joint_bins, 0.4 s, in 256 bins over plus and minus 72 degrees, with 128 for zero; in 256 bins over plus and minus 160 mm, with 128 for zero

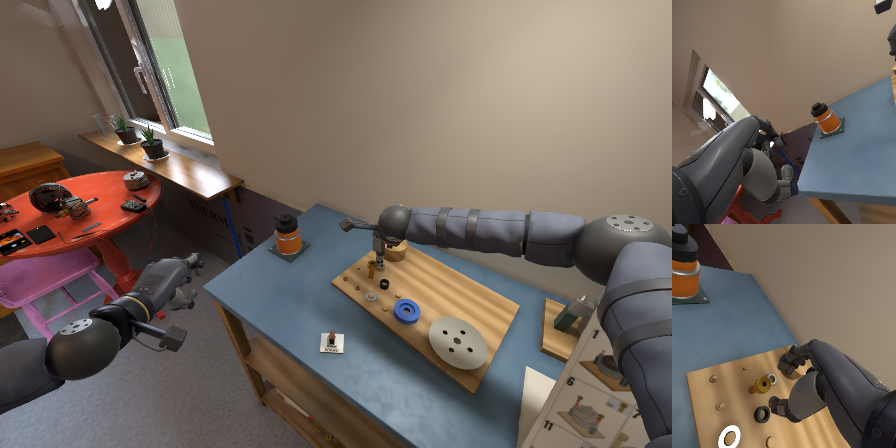R joints 89 35 -105 88 50 -62 80, 659 -181 106, 3 -1 -100, 98 -21 3, 41, tips 15 18 124, 24 74 125, 6 75 126, -10 40 66, -22 39 60. L joints 62 75 -83 129 -4 -42 87, 539 243 176, 56 -12 -82, -80 18 -57, 16, tips 17 -25 106, 17 -68 108, 6 -44 74, -10 -40 66, -22 -39 60. Torso joints 751. Base. Camera 137 -8 617, 79 -8 -60, -10 -99 0

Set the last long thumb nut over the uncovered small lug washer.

127 124 129 123 132 129 124 108 128 128 128 128 128 128 128 128 128 128 128 128 128 128 128 128 128 128 128 128 128 128 42 128 128 128 128 128 128 128 128 128 128 128 128 128 128 128 128 128 128 128
